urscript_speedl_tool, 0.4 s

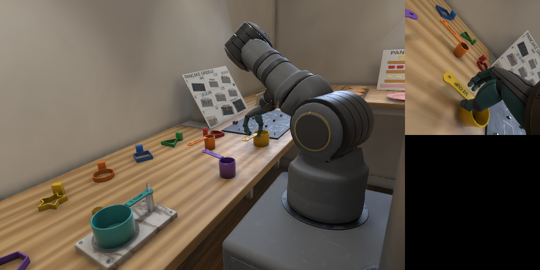R 171 329 930, 0 100 0, -72 0 70, 31, tips 13 18 105, 20 61 105, 5 61 105. Base. Camera 1254, -2 33 94, 100 7 0

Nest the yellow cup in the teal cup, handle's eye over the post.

speedl(in_tool([0.000, 0.000, 0.003, 0.00, 0.00, 0.00]), a=5)
rq_move(171)
set_thumb([-0.001, 0.011, 0.001])
set_index([0.000, -0.005, 0.003])
set_middle([0.000, -0.004, 0.002])
set_base([0.000, 0.000, 0.000])
